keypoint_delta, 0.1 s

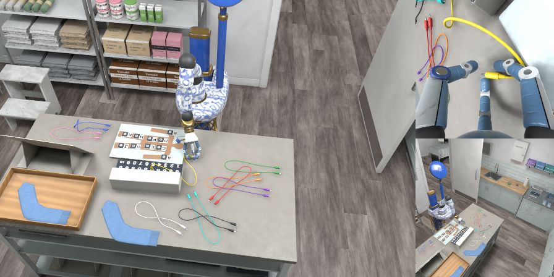R -59 1773 1354, 16 71 -68, -15 70 70, 30, tips 0 -21 146, 20 14 147, -20 12 147. Base. Camera 1796, 1 76 65, 100 -1 0

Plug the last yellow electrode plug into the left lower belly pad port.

R499489500500503503502497497t500500500i501500500m502499500 B500500500
